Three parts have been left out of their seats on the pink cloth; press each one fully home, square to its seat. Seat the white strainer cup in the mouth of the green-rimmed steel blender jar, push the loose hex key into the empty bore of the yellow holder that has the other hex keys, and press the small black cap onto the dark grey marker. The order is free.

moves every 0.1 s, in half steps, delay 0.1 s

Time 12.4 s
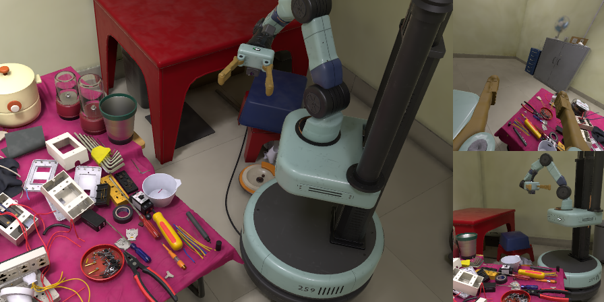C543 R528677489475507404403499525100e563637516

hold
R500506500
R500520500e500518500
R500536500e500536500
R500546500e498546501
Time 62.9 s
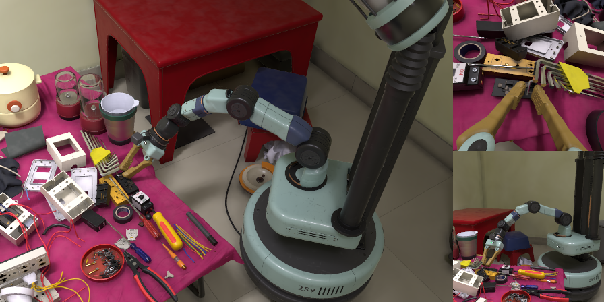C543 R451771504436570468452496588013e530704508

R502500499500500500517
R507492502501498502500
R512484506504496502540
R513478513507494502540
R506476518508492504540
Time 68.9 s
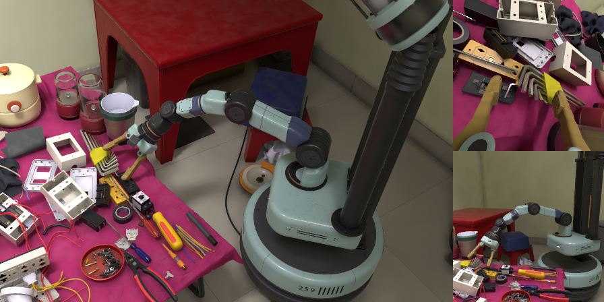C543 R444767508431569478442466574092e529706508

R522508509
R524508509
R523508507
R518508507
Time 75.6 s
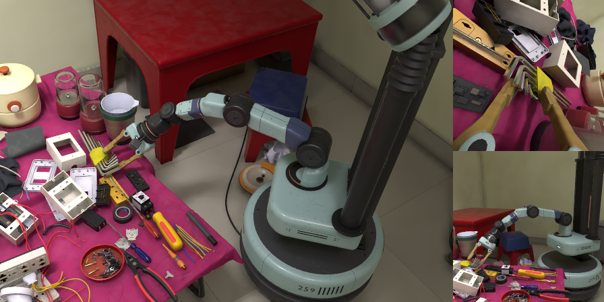C543 R440768514425564484441447561041e528711509

R506538495507496492490
R506538498507494492500
R508538497507494492493
R508538497508494494500
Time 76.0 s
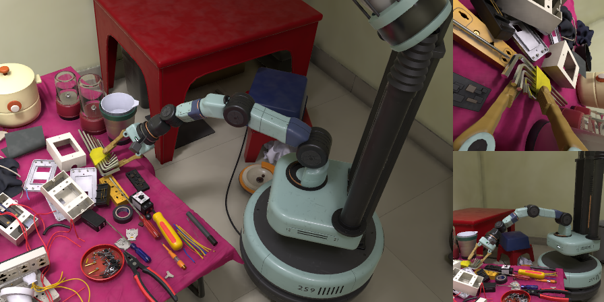C543 R439768514424564487441441555032e528710508

R506538495509494496500
R505536496510492493500
R506536498507494492500
R505534496502496493506
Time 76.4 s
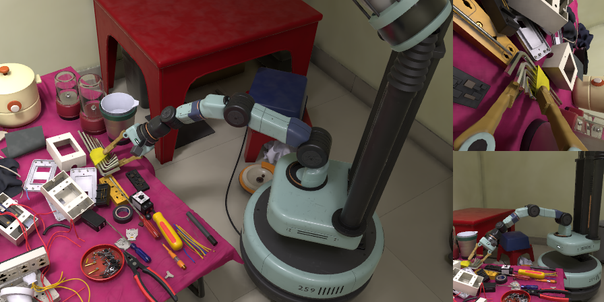C543 R439768515424564490440436548032e528710507

hold
hold
R505534496500496493490
R505534496502494493500
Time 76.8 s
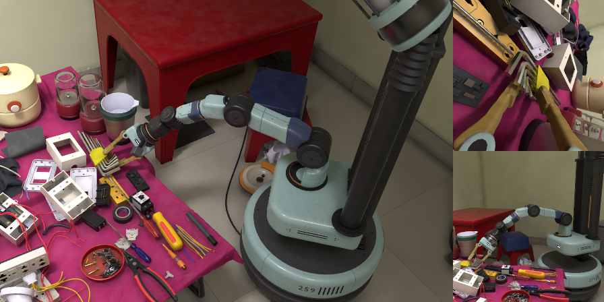C543 R439768515423563491440434546025e528710507

R506538495504494492500
R506536495504494492500
hold
R506536495497498492509
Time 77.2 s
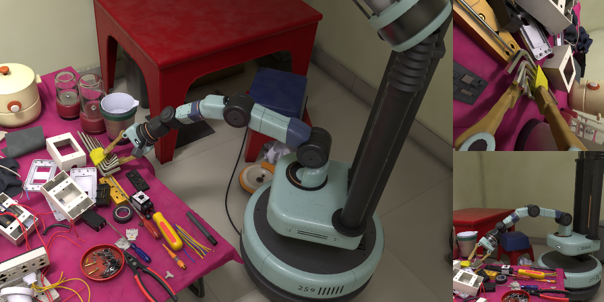C543 R439768515423564492439432541025e528710507

hold
hold
hold
hold
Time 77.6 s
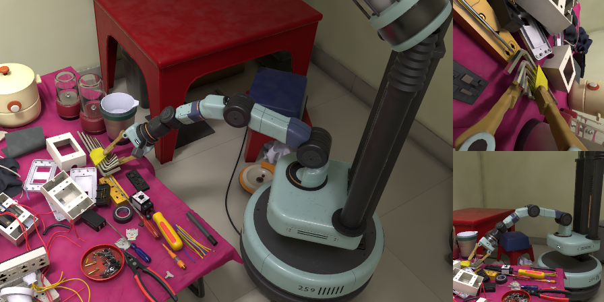C543 R439768515423563491439432541026e528710507

hold
hold
R506526495494498492510
R506518495493498490507
R504504499497498492500
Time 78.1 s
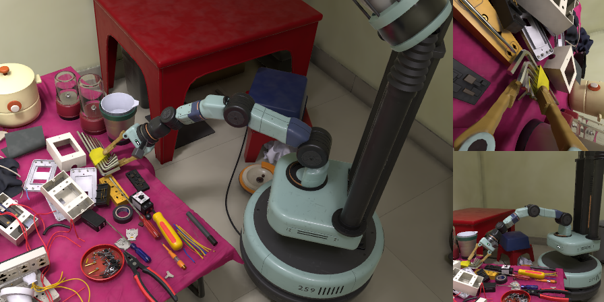C543 R439769515424564490438433542036e528710507

R507496502501496494500
R512490506
R519484508500498500500
R530478507
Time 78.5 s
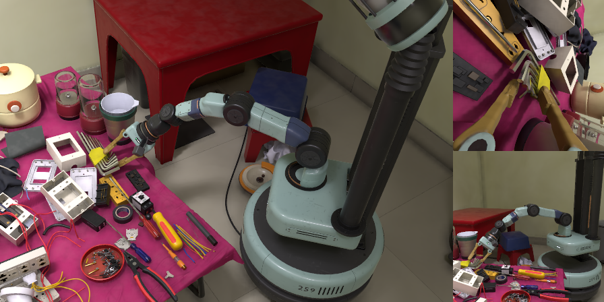C543 R441767516426566489436435540036e529706508

R538474504499502498500
R535476496492508496503
R527480489485514494506
R526482485480518490500
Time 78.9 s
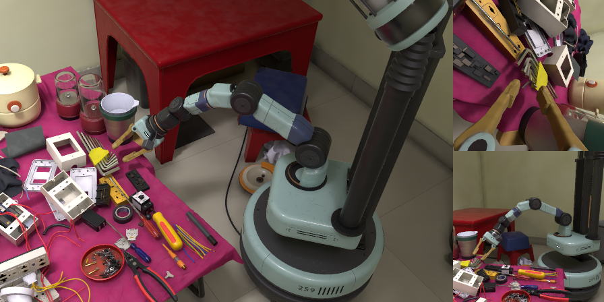C543 R449762515427567489437438547033e534697507

R528480481476522488514
R530478480473524488500
R527476479473524488512
R524476482473524488500
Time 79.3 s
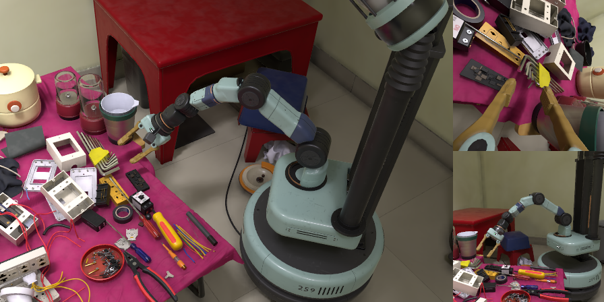C543 R454757512430570489441452565051e538690505

R521476481474524489512
R519474483474524489500
R519474483473522488512
R519474483473522488500
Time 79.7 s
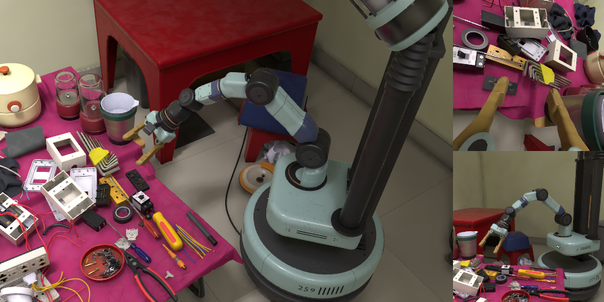C543 R458752508433573487451470582075e542685503

R518474481473524488517
R520474480473524488500
R519476483474524489500
R515480486480518493500
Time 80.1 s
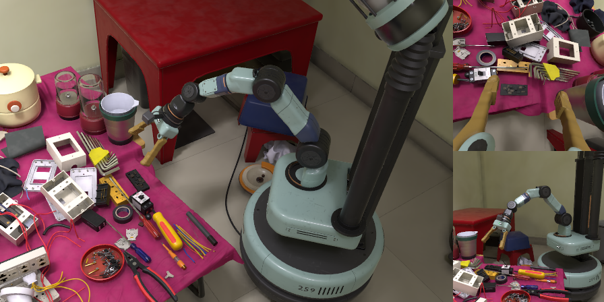C543 R463746504437576484464491593100e546682501

R510486490485512494500
hold
R502498499
R500500500500500500500
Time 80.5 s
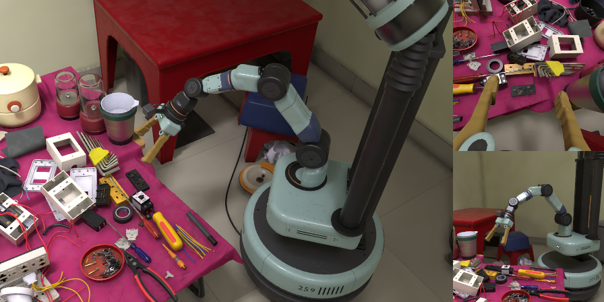C543 R464744502439577482472500596100e547681501

hold
hold
hold
hold
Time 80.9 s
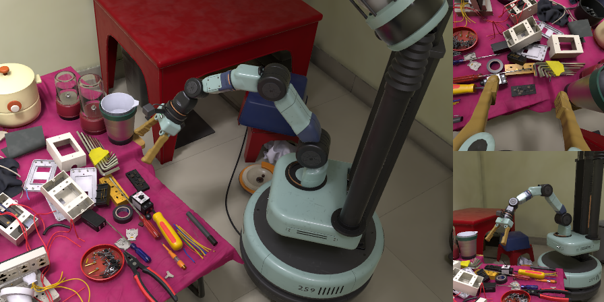C543 R464744502439577482472500596100e547681501

hold
hold
hold
hold
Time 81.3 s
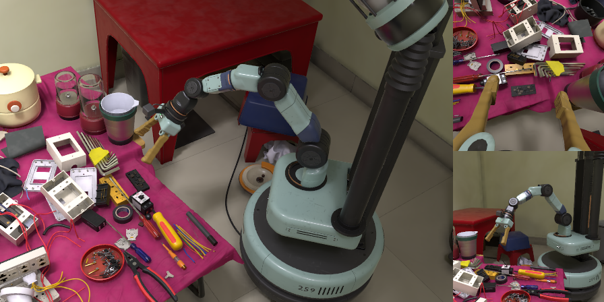C543 R464744502439577482472500596100e547681501

done
